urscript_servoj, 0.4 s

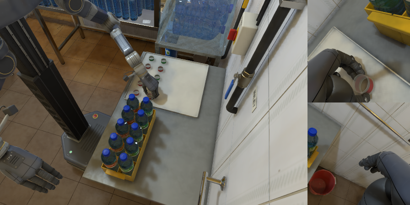R joints 88 63 -50 108 69 -97 2, 400 -430 358, 0 0 -100, 100 0 0, 96, tips 15 -12 123, 21 106 124, 4 106 125, -13 107 122, -28 104 102. L joints 69 40 -107 91 20 -46 30, 480 180 29, 0 0 -100, -98 22 0, 31, tips 15 -24 125, 24 -70 126, 6 -69 125, -10 -40 66, -22 -39 59. Torso joints 730. Base. Camera 790 -457 995, -23 51 -83, 92 40 -1
servoj([1.5393, 1.1061, -0.8674, 1.8935, 1.2049, -1.6881, 0.0325]) # right
rq_move(0) # right
set_thumb([0.015, -0.012, 0.123]) # right
set_index([0.021, 0.106, 0.124]) # right
set_middle([0.004, 0.106, 0.125]) # right
set_ring([-0.013, 0.107, 0.122]) # right
set_little([-0.028, 0.104, 0.102]) # right
servoj([1.2109, 0.6930, -1.8679, 1.5877, 0.3574, -0.8048, 0.5295]) # left
rq_move(173) # left
set_thumb([0.015, -0.024, 0.125]) # left
set_index([0.024, -0.070, 0.126]) # left
set_middle([0.006, -0.069, 0.125]) # left
set_ring([-0.010, -0.040, 0.066]) # left
set_little([-0.022, -0.039, 0.059]) # left
set_torso([0.730])
set_base([0.000, 0.000, 0.0000])

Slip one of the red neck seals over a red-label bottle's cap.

servoj([1.2127, 0.7132, -1.8517, 1.6329, 0.3785, -0.8468, 0.5279]) # left
rq_move(222) # left
set_thumb([0.017, -0.043, 0.120]) # left
set_index([0.022, -0.059, 0.123]) # left
set_middle([0.005, -0.059, 0.122]) # left
set_ring([-0.010, -0.040, 0.061]) # left
set_little([-0.021, -0.039, 0.056]) # left
